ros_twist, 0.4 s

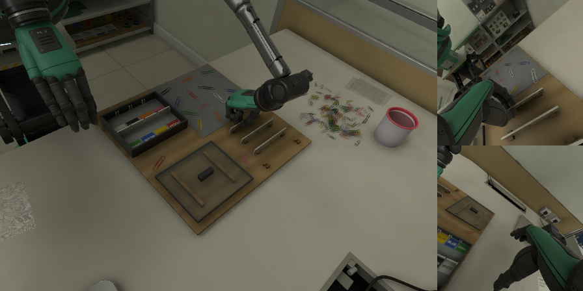R 431 10 207, 0 0 -100, 100 0 0, 96, tips 15 -12 123, 21 106 124, 4 106 125, -13 107 122, -28 104 102. L 530 381 29, 0 0 -100, 100 7 1, 0, tips 15 -40 124, 21 -55 123, 4 -54 122, -10 -40 62, -21 -39 57. Camera 892 -104 609, -43 49 -75, 64 76 13

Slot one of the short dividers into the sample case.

right_twist: {linear: {x: 0.000, y: 0.000, z: 0.000}, angular: {x: 0.00, y: 0.00, z: 0.00}}
right_gripper: {position: 0.096}
right_thumb: {thumb_x: 0.000, thumb_y: 0.000, thumb_z: 0.000}
right_index: {index_x: 0.000, index_y: 0.000, index_z: 0.000}
right_middle: {middle_x: 0.000, middle_y: 0.000, middle_z: 0.000}
right_ring: {ring_x: 0.000, ring_y: 0.000, ring_z: 0.000}
right_little: {little_x: 0.000, little_y: 0.000, little_z: 0.000}
left_twist: {linear: {x: -0.042, y: -0.070, z: 0.146}, angular: {x: -0.05, y: -0.02, z: 0.50}}
left_gripper: {position: 0.001}
left_thumb: {thumb_x: 0.000, thumb_y: 0.000, thumb_z: 0.000}
left_index: {index_x: 0.000, index_y: 0.000, index_z: 0.000}
left_middle: {middle_x: 0.000, middle_y: 0.000, middle_z: 0.000}
left_ring: {ring_x: 0.000, ring_y: 0.000, ring_z: 0.000}
left_little: {little_x: 0.000, little_y: 0.000, little_z: 0.000}
